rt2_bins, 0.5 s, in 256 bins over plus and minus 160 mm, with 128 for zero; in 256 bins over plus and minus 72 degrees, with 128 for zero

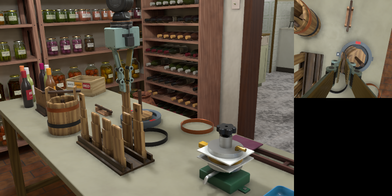R 946 273 958, 0 0 -100, -26 -97 0, 11. Base. Camera 173 1146 1243, 58 -77 -28, -80 -59 -4

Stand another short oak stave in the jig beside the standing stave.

0 126 122 118 128 128 128 255 128 128 128
